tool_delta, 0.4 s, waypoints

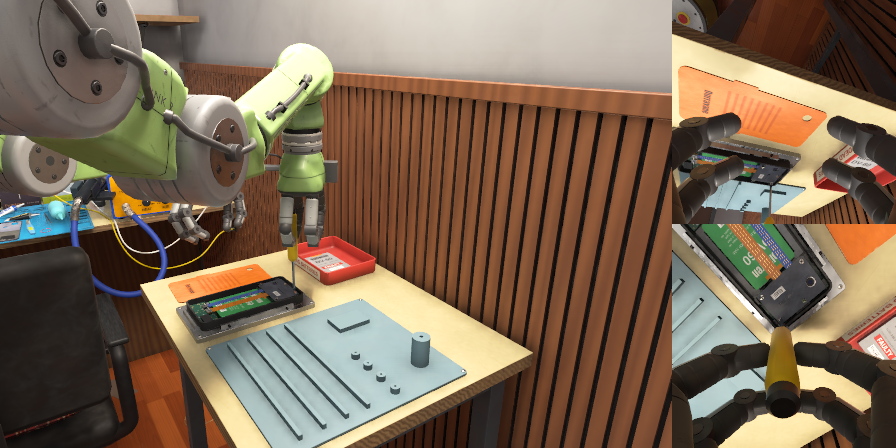R -51 291 723, 0 100 -1, 11 1 99, 11, tips 19 -14 130, 18 13 131, -18 6 130, -18 -6 130. L -224 323 863, 34 90 -26, 60 0 80, 60, tips 18 38 138, 18 -38 139, -18 -39 139, -18 38 139. Base. Camera 1218, 0 34 94, 100 0 0

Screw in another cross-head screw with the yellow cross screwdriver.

R509514499500500405489t500508496i501486492m500489492r500511493 L500500500500500500501t500500500i500500500m500500500r500500500 B500500500
